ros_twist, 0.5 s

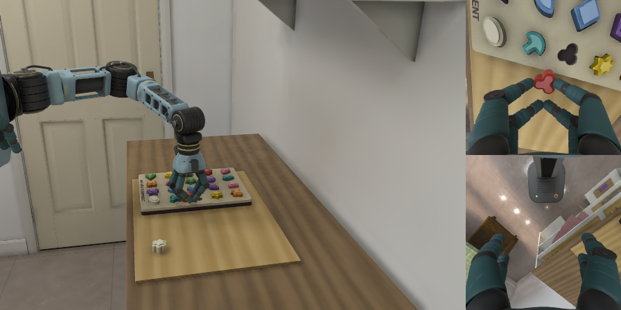R 283 -38 1220, 0 0 -100, 0 100 0, 112, tips 19 -66 131, 19 66 131, -19 66 131, -19 -66 131. L 426 434 970, 0 0 -100, 54 84 0, 26, tips 19 21 131, 19 -21 131, -19 -7 127, -19 7 127. Base. Camera 1051 -463 1513, -45 82 -36, 88 48 2

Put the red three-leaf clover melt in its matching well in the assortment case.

right_twist: {linear: {x: 0.000, y: 0.001, z: 0.000}, angular: {x: 0.00, y: 0.00, z: 0.00}}
right_gripper: {position: 0.112}
right_thumb: {thumb_x: 0.000, thumb_y: 0.000, thumb_z: 0.000}
right_index: {index_x: 0.000, index_y: 0.000, index_z: 0.000}
right_middle: {middle_x: 0.000, middle_y: 0.000, middle_z: 0.000}
right_ring: {ring_x: 0.000, ring_y: 0.000, ring_z: 0.000}
left_twist: {linear: {x: -0.009, y: 0.072, z: -0.026}, angular: {x: 0.00, y: -0.01, z: 0.13}}
left_gripper: {position: 0.011}
left_thumb: {thumb_x: 0.000, thumb_y: 0.000, thumb_z: 0.000}
left_index: {index_x: 0.000, index_y: 0.000, index_z: 0.000}
left_middle: {middle_x: 0.000, middle_y: 0.000, middle_z: 0.000}
left_ring: {ring_x: 0.000, ring_y: 0.000, ring_z: 0.000}
cmd_vel: {linear: {x: 0.000, y: 0.000}, angular: {z: 0.000}}
